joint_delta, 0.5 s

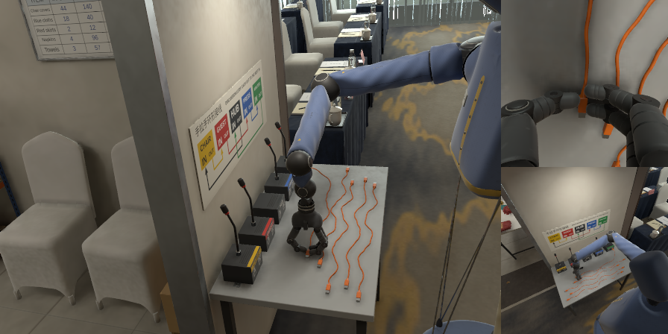R joints 80 13 -107 94 -67 -11 -8, 681 97 6, 0 8 -100, -100 4 1, 7, tips 0 -18 159, 15 9 161, -15 13 160. Torso joints 829. Base. Camera 531 1491 1085, 21 -87 -45, -98 -18 -10

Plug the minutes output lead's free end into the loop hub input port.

R502501501503498501501493t500520489i500485491m500484492 B500500500
